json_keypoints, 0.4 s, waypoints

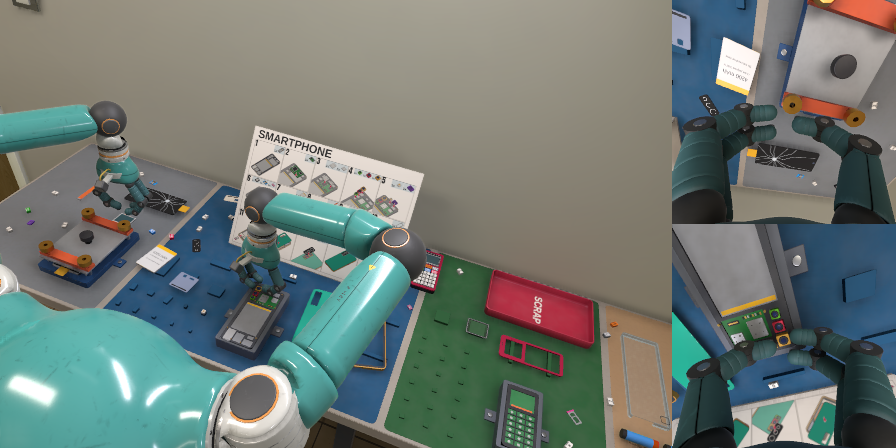R 470 -38 34, -2 3 -100, 25 97 2, 12, tips 0 -16 130, 12 14 131, -12 11 130. L 496 319 110, -4 1 -100, -17 98 2, 14, tips 0 17 129, 12 -15 131, -12 -15 130. Base. Camera -211 -378 881, 74 20 -65, 33 -94 9
{"right": {"points": [471.9, -41.5, 154.3, 465.8, -53.6, 34.0, 473.6, -23.1, 34.7], "thumb": [0.0, -16.3, 130.4], "index": [11.5, 14.0, 131.3], "middle": [-11.5, 10.7, 129.7]}, "left": {"points": [500.2, 317.4, 230.1, 492.9, 335.6, 110.5, 498.9, 301.8, 109.9], "thumb": [0.0, 16.6, 129.3], "index": [11.5, -14.7, 130.8], "middle": [-11.5, -14.9, 130.3]}, "base": [0.0, 0.0, 0.000]}

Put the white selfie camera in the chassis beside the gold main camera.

{"right": {"points": [472.0, -42.9, 156.3, 465.3, -54.9, 35.8, 474.2, -21.8, 36.9], "thumb": [0.0, -16.7, 130.3], "index": [11.5, 15.4, 130.3], "middle": [-11.5, 14.1, 130.2]}, "left": {"points": [500.2, 317.4, 230.1, 493.0, 335.5, 110.5, 498.9, 301.9, 109.9], "thumb": [0.0, 15.9, 128.6], "index": [11.5, -15.4, 131.0], "middle": [-11.5, -14.5, 130.3]}, "base": [0.0, -0.2, 0.000]}
